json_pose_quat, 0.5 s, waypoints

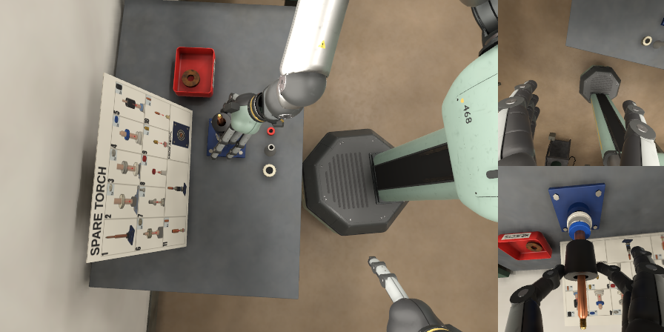R 602 -136 171, 56 -9 -82, 14 99 -1, 45, tips 0 -33 145, 23 81 144, 0 30 146, -23 89 140. L 339 276 345, 0 0 -100, 0 -100 0, 126, tips 0 76 145, 23 -74 147, 0 -74 147, -23 -74 147. Base. Camera 556 78 880, -1 -14 -99, -100 9 0
{"right": {"position": [0.602, -0.136, 0.171], "rotation": [0.296, 0.066, 0.953, -0.024], "gripper": 0.045, "thumb": [0.000, -0.033, 0.145], "index": [0.023, 0.081, 0.144], "middle": [0.000, 0.030, 0.146], "ring": [-0.023, 0.089, 0.140]}, "left": {"position": [0.339, 0.276, 0.345], "rotation": [0.000, 1.000, 0.000, -0.001], "gripper": 0.126, "thumb": [0.000, 0.076, 0.145], "index": [0.023, -0.074, 0.147], "middle": [0.000, -0.074, 0.147], "ring": [-0.023, -0.074, 0.147]}, "base": [0.000, 0.000, 0.000]}

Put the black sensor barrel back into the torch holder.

{"right": {"position": [0.602, -0.136, 0.136], "rotation": [0.297, 0.066, 0.952, -0.024], "gripper": 0.031, "thumb": [0.000, -0.029, 0.144], "middle": [0.000, 0.026, 0.145]}, "left": {"position": [0.339, 0.277, 0.345]}}
